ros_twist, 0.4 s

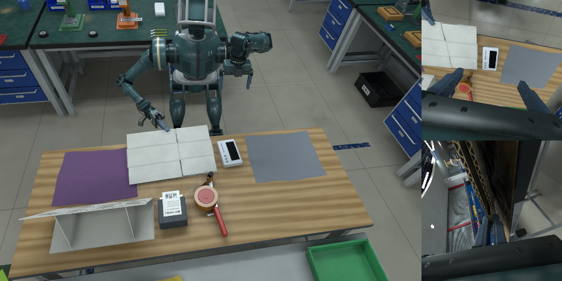R 458 -183 51, 77 61 -16, -17 -4 -98, 7. L 501 140 391, 10 1 -100, 0 100 1, 110. Base. Camera 1399 -87 1167, -61 10 -79, 9 99 5

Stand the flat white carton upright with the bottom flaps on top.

right_twist: {linear: {x: 0.018, y: -0.001, z: 0.091}, angular: {x: -0.05, y: 0.35, z: -0.02}}
right_gripper: {position: 0.005}
left_twist: {linear: {x: 0.000, y: 0.000, z: 0.000}, angular: {x: 0.00, y: 0.00, z: 0.00}}
left_gripper: {position: 0.110}
cmd_vel: {linear: {x: 0.000, y: 0.000}, angular: {z: 0.000}}
